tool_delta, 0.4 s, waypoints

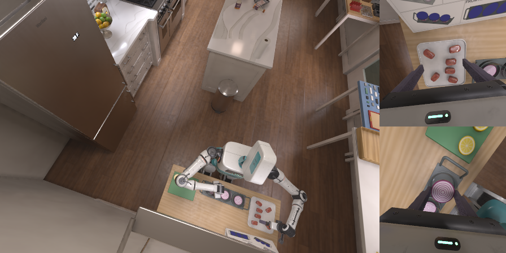R 327 1525 21, 0 100 0, -5 0 100, 74. L 777 1490 -244, 0 100 0, -97 0 26, 128. Base. Camera 1704, 7 92 38, 100 -8 0

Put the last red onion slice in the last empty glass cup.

R500500526500500500498 L500499501500500500500 B500500500
